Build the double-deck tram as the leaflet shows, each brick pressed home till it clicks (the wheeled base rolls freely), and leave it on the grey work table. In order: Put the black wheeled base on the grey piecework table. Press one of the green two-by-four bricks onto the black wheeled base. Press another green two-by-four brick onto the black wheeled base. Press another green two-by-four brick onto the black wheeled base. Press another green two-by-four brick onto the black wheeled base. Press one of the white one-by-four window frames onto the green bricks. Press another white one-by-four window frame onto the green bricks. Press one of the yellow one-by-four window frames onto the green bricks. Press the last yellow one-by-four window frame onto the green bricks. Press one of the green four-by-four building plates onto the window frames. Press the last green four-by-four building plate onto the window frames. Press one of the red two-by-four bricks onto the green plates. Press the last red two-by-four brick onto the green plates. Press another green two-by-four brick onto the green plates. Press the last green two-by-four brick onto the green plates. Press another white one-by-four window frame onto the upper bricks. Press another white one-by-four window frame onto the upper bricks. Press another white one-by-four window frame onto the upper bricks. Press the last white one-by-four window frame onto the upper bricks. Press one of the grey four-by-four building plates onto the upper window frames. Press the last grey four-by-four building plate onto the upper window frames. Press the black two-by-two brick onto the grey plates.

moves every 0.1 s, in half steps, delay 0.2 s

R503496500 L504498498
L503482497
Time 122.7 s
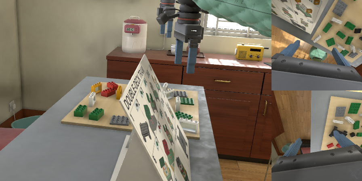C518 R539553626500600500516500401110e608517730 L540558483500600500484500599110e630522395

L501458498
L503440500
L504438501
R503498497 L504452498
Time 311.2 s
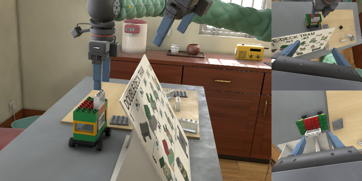C518 R481569471500600500518500598077e547513581 L522530438468587538554484583110e641528358

R554534617e496520616
R561540612500496497500e501522609
R569540608
R579540606
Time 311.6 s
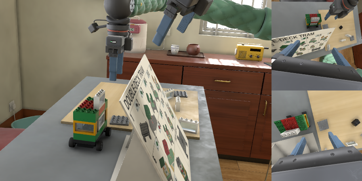C518 R490571494499600500516500599077e546511609 L522530438468587538554484583110e642528358

R585540601501498498500
R594540590501496498500
R602540581
R608538568500496497500e520518571
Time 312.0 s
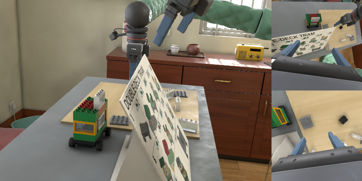C518 R506579515499600500514500599077e550513635 L522530438468587538554484583110e642528358

R613538561
R617540560500496500500
R611542555
R589544542
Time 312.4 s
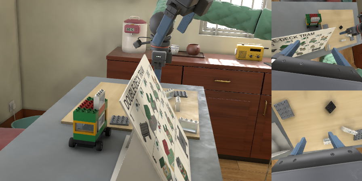C518 R528587530500600500512500599077e555515652 L522530438468587538554484583110e642528358

R561542530e504524517
R531532515e499516502
R513518506
R503506503
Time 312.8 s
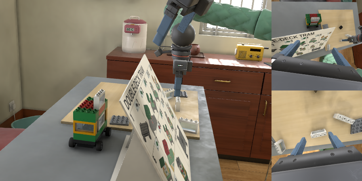C518 R546596538499600500511500599077e559519662 L522530438468587538554484583110e642528358

hold
hold
hold
R502512504500498500500
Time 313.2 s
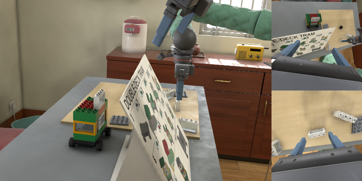C518 R547599539499600500511500599077e559520662 L522530438468587538554484583110e642528358

R501526506
R502530504
R500524503
R502520501
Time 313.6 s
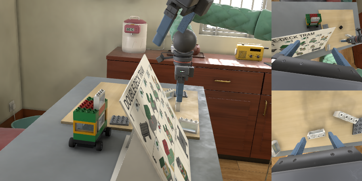C518 R547602539500600500510500600077e559522662 L522530438468587538554484583110e642528358

R503514503
R503506503
hold
hold
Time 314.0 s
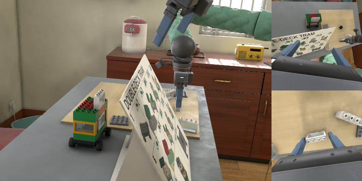C518 R547607539500600500510500600077e558524662 L522530438468587538554484583110e642528358

R502496501500500500473
R502498501
hold
hold
hold
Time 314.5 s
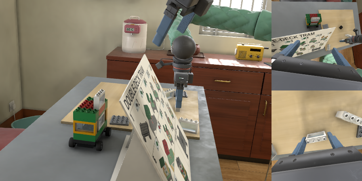C518 R547607539500600500510500600063e558525662 L522530438468587538554484583110e642528358

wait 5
R500498500
hold
hold
hold
R502484504
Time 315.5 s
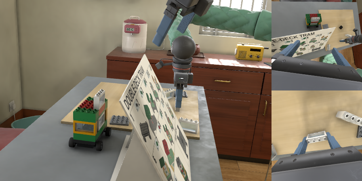C518 R547607539500600500510500600063e558525662 L522530438468587538554484583110e642528358

R500468503
R493454496e498482490
R480448489e496474483
R462442477
R445440466500502500500
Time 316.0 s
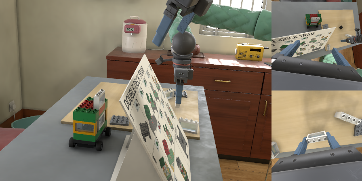C518 R546602539500600500510500600063e559522662 L522530438468587538554484583110e642528358

R426442455
R412448446500502500500
R406452438500502500500e471488419
R404456434499504502500e471488412
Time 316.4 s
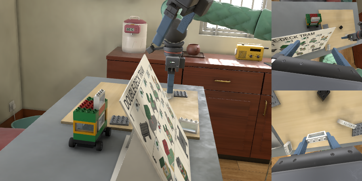C518 R535590532500600500511500599063e556516655 L522530438468587538554484583110e642528358

R402458430
R402460427499502502500
R406458423499502502500
R411460422499504502500
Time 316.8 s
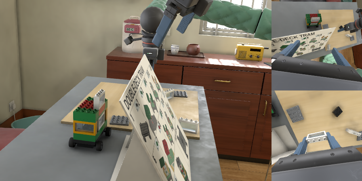C518 R515581518501600500513500599063e551513639 L522530438468587538554484583110e642528358

R415460417500504503500
R418460414
R422460410500502503500
R422462405499504502500
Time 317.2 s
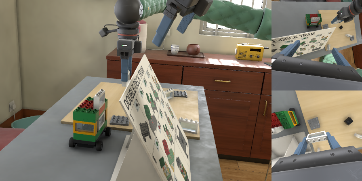C518 R495573501501600500515500599063e547512618 L522530438468587538554484583110e642528358

R428474408
R432488413
R446514430500502503500
R461532447
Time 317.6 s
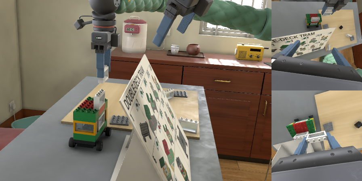C518 R478566482501600500517500599063e546512590 L522530438468587538554484583110e642528358

R471542466
R482538480
R494532492499502502500
R501524498
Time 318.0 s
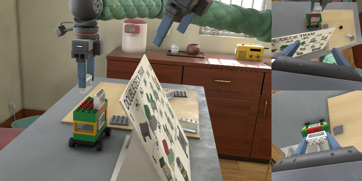C518 R468572470501600500518499598063e548517570 L522530438468587538554484583110e641528358

R502512504
hold
hold
hold
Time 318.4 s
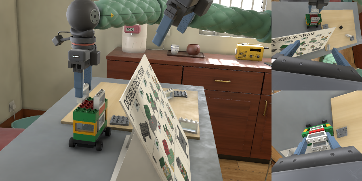C518 R467577468500600500518500598063e548521568 L522530438468587538554484583110e642528358

R503496503
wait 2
R505502504
R505508504500498500500
R505510504
R503506503
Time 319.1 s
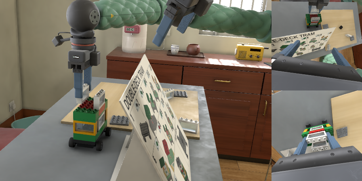C518 R467578468500600500518500598063e548521568 L522530438468587538554484583110e642528358

R503502503
R503504503
R505510504
R505518504
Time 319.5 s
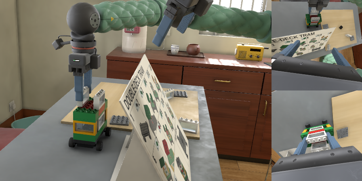C518 R467580468500600500518500598063e548522568 L522530438468587538554484583110e642528358

R503524503500500500500
R503522503
R503524503
R503522503
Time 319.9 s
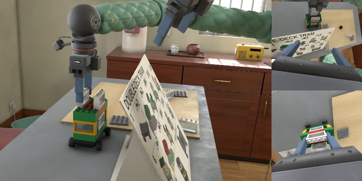C518 R467581468500600500518500598063e548522568 L522530438468587538554484583110e641528358

R503510503
R503500503
R503496503
hold
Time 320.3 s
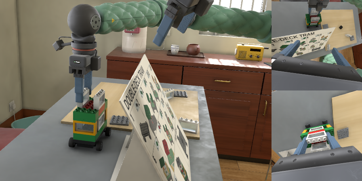C518 R467581468500600500518500598063e548523567 L522530438468587538554484583110e641528358

hold
hold
R503496505500500500511
hold
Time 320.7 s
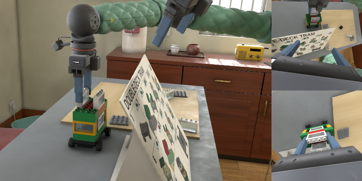C518 R467581468500600500518500598063e548522568 L522530438468587538554484583110e641528358

hold
hold
hold
hold
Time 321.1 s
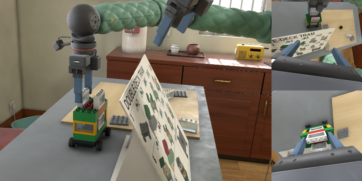C518 R467581468500600500518500598074e548522568 L522530438468587538554484583110e642528358

hold
hold
R505496504
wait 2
R503492503
R503472503
R506450505
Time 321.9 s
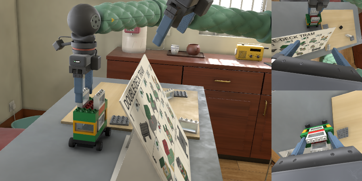C518 R468580468500600500518500598074e548522569 L522530438468587538554484583110e642528358

R516436518
R529438537500502500460
R551454567500504500460e489472576
R572472592500506500460e487474616
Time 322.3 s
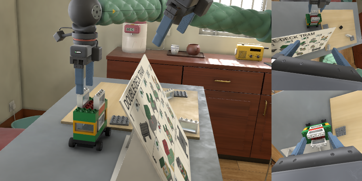C518 R469572469500600500518500598074e548518571 L522530438468587538554484583110e642528358

R586486604498508499474
R595492601498508499500
R602494587500508497500
R612494571501510498500
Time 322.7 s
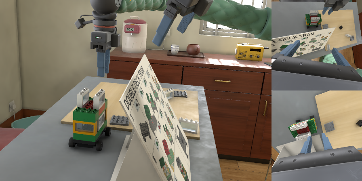C518 R482566486499600500522500598034e546510597 L522530438468587538554484583110e641528358

R624494550501510498500
R631494527501508498500e509488546
R633494498500508497500e505486512
R630494474500508497500
